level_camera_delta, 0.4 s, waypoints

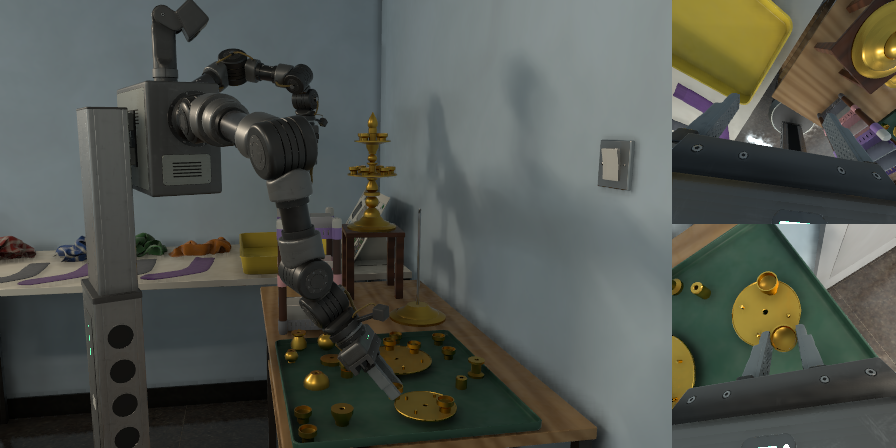R 109 484 1031, 63 76 -12, -19 0 -98, 31. L -106 107 2025, 0 100 0, 51 0 -86, 110. Base. Camera 545, 0 16 99, 100 0 0

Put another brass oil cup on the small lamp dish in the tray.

R528502538500491500469 L500500500
